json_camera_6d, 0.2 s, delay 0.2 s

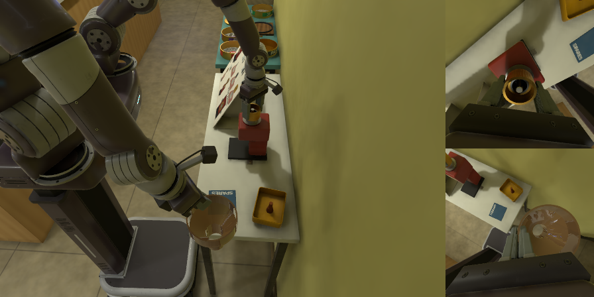R -44 113 595, 39 42 82, 55 61 -57, 6. L 109 -136 1017, 2 68 73, -75 50 -44, 59. Base. Camera 862, -3 -68 -73
{"right": {"position": [-0.044, 0.113, 0.595], "rotation": [0.738, -0.675, -0.004, 0.553, 0.607, -0.571], "gripper": 0.006}, "left": {"position": [0.109, -0.136, 1.017], "rotation": [0.666, 0.538, -0.517, -0.746, 0.499, -0.441], "gripper": 0.059}, "base": [0.000, 0.000, 0.000]}

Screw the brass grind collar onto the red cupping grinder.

{"right": {"position": [-0.044, 0.113, 0.595], "rotation": [0.737, -0.676, -0.004, 0.552, 0.606, -0.573], "gripper": 0.000}, "left": {"position": [0.110, -0.136, 1.017], "rotation": [0.981, 0.129, -0.142, -0.191, 0.725, -0.662], "gripper": 0.049}, "base": [0.000, 0.000, 0.000]}
